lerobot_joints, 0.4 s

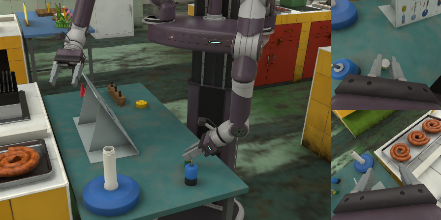R joints 51 12 81 68 97 45 25, 421 -387 311, 74 20 -65, 26 -97 0, 70. L joints 6 76 71 41 99 51 -10, 293 40 56, 11 -76 -64, -99 -15 1, 25. Torso joints 884. Base. Camera 1381 435 766, -83 -37 -42, -41 91 1
{"right_j1.pos": 51.1, "right_j2.pos": 11.8, "right_j3.pos": 80.8, "right_j4.pos": 68.4, "right_j5.pos": 96.7, "right_j6.pos": 44.6, "right_j7.pos": 25.1, "right_grip.pos": 75, "left_j1.pos": 5.8, "left_j2.pos": 76.4, "left_j3.pos": 70.7, "left_j4.pos": 41.0, "left_j5.pos": 99.2, "left_j6.pos": 50.9, "left_j7.pos": -9.7, "left_grip.pos": 26, "t1.pos": 884.0, "forward.pos": 0.0, "left.pos": 0.0, "turn_left.pos": 0.0}

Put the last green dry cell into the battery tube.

{"right_j1.pos": 51.2, "right_j2.pos": 11.8, "right_j3.pos": 80.8, "right_j4.pos": 68.4, "right_j5.pos": 96.6, "right_j6.pos": 44.6, "right_j7.pos": 25.1, "right_grip.pos": 75, "left_j1.pos": 5.4, "left_j2.pos": 66.6, "left_j3.pos": 75.3, "left_j4.pos": 46.8, "left_j5.pos": 100.2, "left_j6.pos": 51.1, "left_j7.pos": -10.5, "left_grip.pos": 0, "t1.pos": 884.1, "forward.pos": 0.2, "left.pos": 0.0, "turn_left.pos": 0.0}
